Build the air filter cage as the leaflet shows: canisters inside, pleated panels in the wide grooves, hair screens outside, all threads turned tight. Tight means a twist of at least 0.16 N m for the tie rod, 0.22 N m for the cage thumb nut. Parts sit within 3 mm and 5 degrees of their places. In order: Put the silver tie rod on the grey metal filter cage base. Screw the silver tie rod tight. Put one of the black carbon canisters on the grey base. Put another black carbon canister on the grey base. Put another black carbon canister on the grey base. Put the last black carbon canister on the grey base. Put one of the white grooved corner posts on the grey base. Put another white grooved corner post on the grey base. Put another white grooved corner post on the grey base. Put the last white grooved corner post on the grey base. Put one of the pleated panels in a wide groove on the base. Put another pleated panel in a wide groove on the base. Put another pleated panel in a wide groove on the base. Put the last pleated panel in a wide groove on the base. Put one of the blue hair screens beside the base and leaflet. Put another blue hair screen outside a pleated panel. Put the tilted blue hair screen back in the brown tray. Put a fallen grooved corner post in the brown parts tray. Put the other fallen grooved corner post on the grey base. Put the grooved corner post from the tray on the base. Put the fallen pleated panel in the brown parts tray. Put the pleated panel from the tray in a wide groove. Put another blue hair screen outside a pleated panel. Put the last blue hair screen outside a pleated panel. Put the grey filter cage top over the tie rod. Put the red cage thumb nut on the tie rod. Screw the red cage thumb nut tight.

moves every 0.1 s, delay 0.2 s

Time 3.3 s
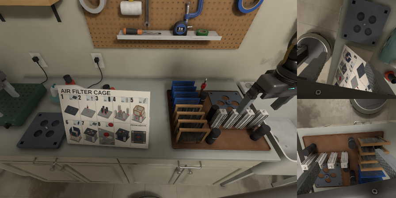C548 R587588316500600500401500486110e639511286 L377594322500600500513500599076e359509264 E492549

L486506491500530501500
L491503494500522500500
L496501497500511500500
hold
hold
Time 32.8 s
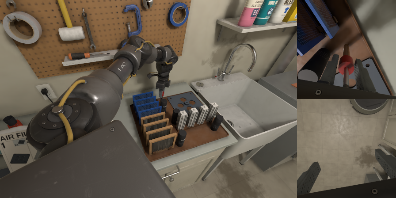C543 R617590192500600500441500581110e615513132 L523653422500600500542500591026e489558377 E554543

hold
hold
L500489500
L500476499
L501461496
L503450491
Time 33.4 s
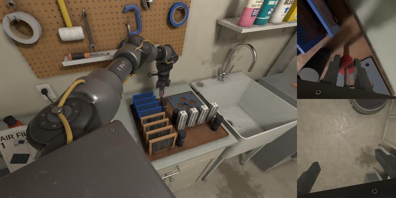C543 R617590192500600500441500581110e614513131 L523649422500600500542500591026e487555377 E554543

L504444486
L505442484
L503442488e493463496
L502441494499499500500e500459493
L501441498499494500500e504459490
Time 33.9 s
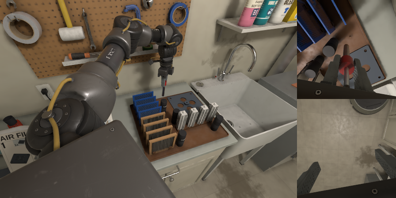C543 R617590192500600500441500581110e615513132 L525621417500600500542499591026e480538377 E554543

L501441498500488500500e506461489
L500443493500479501500e503461486
L501445485500471501500e500460485
L502451474500467500500e492460485
L503460463500467500500e484463485
